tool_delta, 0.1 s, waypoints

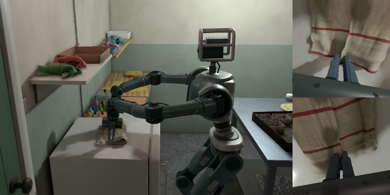R -208 731 1685, -12 99 -1, -99 -12 -4, 7. L -199 732 1460, -11 99 0, 99 11 3, 11. Base. Camera 773, 0 32 95, 100 0 0

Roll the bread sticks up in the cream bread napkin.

R500508501498499500514 L500494503502500500511 B500500500
